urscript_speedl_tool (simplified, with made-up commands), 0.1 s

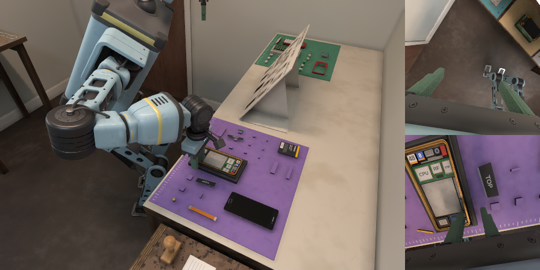R -14 655 584, 0 100 0, -46 0 -89, 32. L 6 480 1451, 0 100 0, 1 0 -100, 110. Base. Camera 689, 0 68 74, 100 0 0

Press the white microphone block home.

right: speedl(in_tool([0.000, 0.000, 0.000, 0.00, 0.00, 0.00]), a=5)
right: rq_move(180)
left: speedl(in_tool([0.000, 0.000, 0.000, 0.00, 0.00, 0.00]), a=5)
left: rq_move(0)
set_base([0.000, 0.000, 0.00])
